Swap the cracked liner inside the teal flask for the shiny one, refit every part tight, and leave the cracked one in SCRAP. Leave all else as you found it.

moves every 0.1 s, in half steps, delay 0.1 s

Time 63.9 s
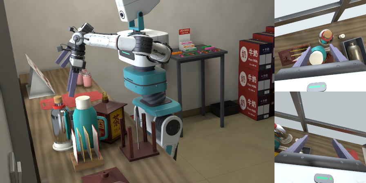C518 R375607743435568467455500590107e401578836 L410621642473596492474500596090e499565623

L553502483502504490500
L527502492
hold
hold
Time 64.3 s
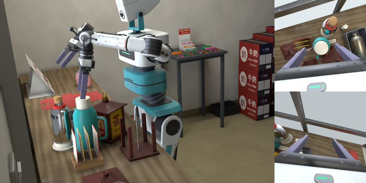C518 R375607743435568467455500590107e401578836 L421621638478597495477500597128e507567620

hold
hold
hold
L499524502
L500550504
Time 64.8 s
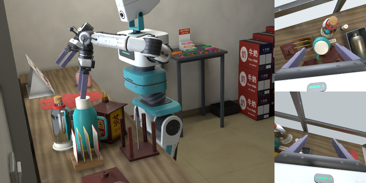C518 R375607743435568467455500590107e401578836 L421621638479598495476500597128e507567620

L501564503e502518494
L499568502e502518494
L499572502e500522494
L500572500
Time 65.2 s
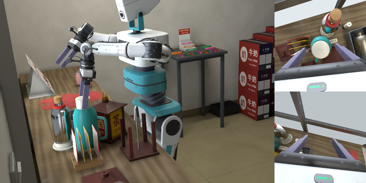C518 R375607743435568467455500590107e401578836 L421635639479598495476500597128e507571619

L500562500
L500548500
L502526501
hold
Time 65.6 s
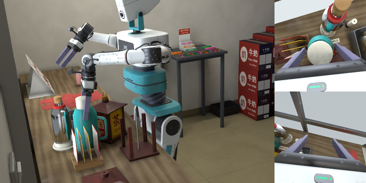C518 R375607743435568467455500590107e401578836 L421648639479598495476500597128e507576618

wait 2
L500500500500500500460
L500500500500500500460
L500500500500500500460
L500500500500500500460
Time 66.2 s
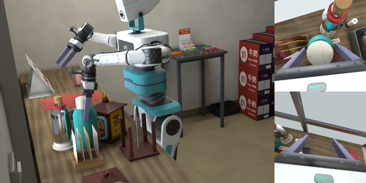C518 R375607743435568467455500590107e401578836 L422648639479598495476500597118e507576618

L500496500500500500490
L498470499500500500490
L498438499500500500490
L499410502e503464508
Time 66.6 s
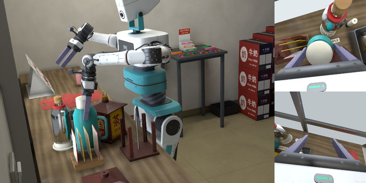C518 R375607742435568467455500590107e401578836 L422646639479598495476500597115e507575618

L500394500e503458510
L498384499e499458513
L500386500e496456516
L499386502
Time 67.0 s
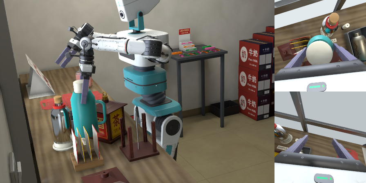C518 R375607743434568467455500590107e401578836 L421624639479598495476500597115e507567620

L499386502
L500388500
L498388499e485454526
L488390504499496502500e474448537
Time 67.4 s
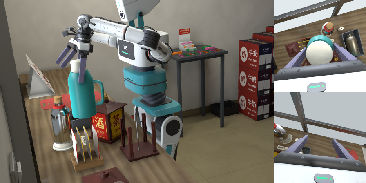C518 R375607743434568467456500590107e401578836 L422599639479598495476500597115e504558624

L472398510499488502500e457448547
L442424520500478500500e433454559
L414452525500468500500e413462575
L399482530497462501500e402476585
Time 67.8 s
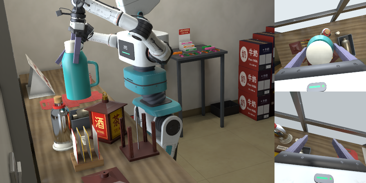C518 R375607743434568467456500590107e401578836 L415578641480598494468499595115e494547634

L396498531497460501500e401492593
L411502526499466502500e411502591
L432502518499474502500e428512585
L464502509
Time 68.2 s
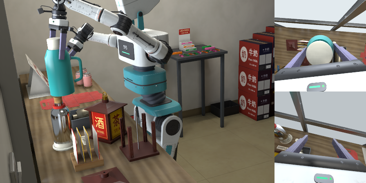C518 R375607743434568467456500590107e401578836 L394576648483598488444500583115e473545654

L488500502497496501500
L500498496499498502500
hold
hold
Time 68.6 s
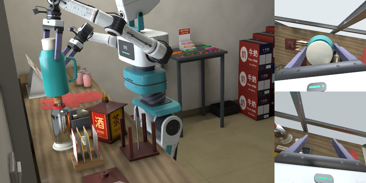C518 R375607743435568467455500590107e401578836 L390576649483598486438500579115e468546661

L500516500500498500500
L503534499500492500500
L503542499500480500500
L501544498500464500500
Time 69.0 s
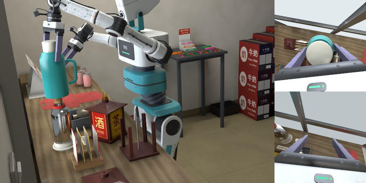C518 R375607743435568467455500590107e401578836 L390580649483598486436500577115e469547657

L500554500501448498500
L502564501501436498500e491514501
L502568501500430500500
L504568500500430500500
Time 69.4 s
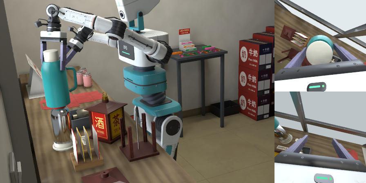C518 R375607743435568467455500590107e401578836 L390592649490598481413500549115e468550655

L504570500500430500500
L502570501500428500500
L502568501500428500500
L502568501500428500500e476532516
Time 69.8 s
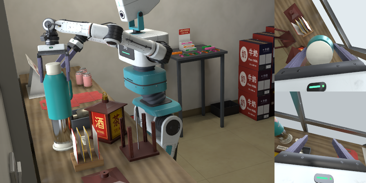C518 R375607743435568467455500590107e401578836 L390608649501598478400500497115e463556656

L504570502500428500500
L502568501500430500500
L502568501500430500500
L502566501500432500500
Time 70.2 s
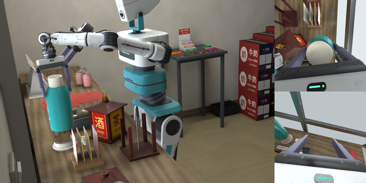C518 R375607743435568467455500590107e401578836 L391623649512598482416501446115e457565659

L502554501500444500500
L501540503499458502500
L499520502499478502500
L500504500500494500500
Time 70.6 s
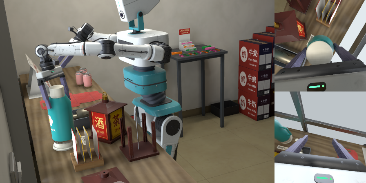C518 R375607743435568467455500590107e401578836 L391636649519598488446500416115e454574662

hold
hold
L501504503
L501510503
